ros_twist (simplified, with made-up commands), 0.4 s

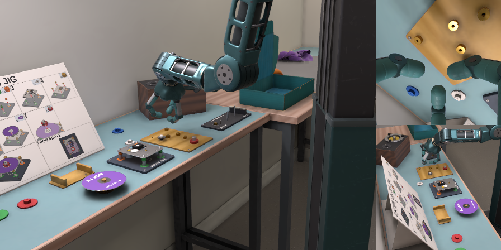R 362 -357 71, 21 -29 -94, 30 93 -22, 28, tips 0 -26 137, 18 10 137, -18 10 136. Base. Camera 173 1089 543, 7 -94 -32, -100 -7 -3

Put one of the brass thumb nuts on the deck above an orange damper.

twist: {linear: {x: -0.001, y: -0.068, z: -0.045}, angular: {x: 0.25, y: 0.20, z: 0.09}}
gripper: {position: 0.019}
thumb: {thumb_x: 0.000, thumb_y: 0.011, thumb_z: -0.003}
index: {index_x: -0.009, index_y: -0.005, index_z: -0.005}
middle: {middle_x: 0.009, middle_y: -0.005, middle_z: -0.005}
cmd_vel: {linear: {x: 0.000, y: 0.000}, angular: {z: 0.000}}
